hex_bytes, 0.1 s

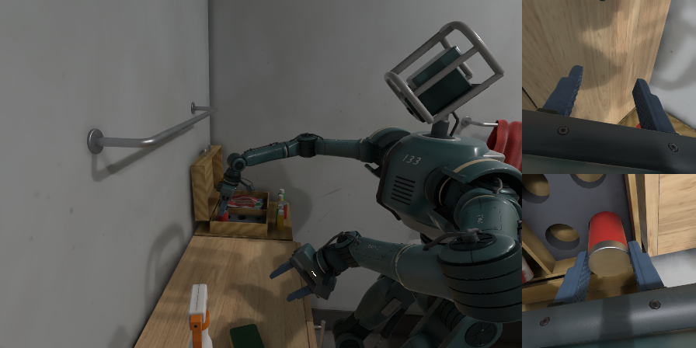R -136 504 1106, -26 97 1, -6 0 -100, 44. L 72 485 630, -66 69 29, -63 -72 28, 58. Base. Camera 585, 1 30 95, 100 -3 0

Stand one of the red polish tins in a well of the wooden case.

808800812800800800A2F800800800800800800782800800800
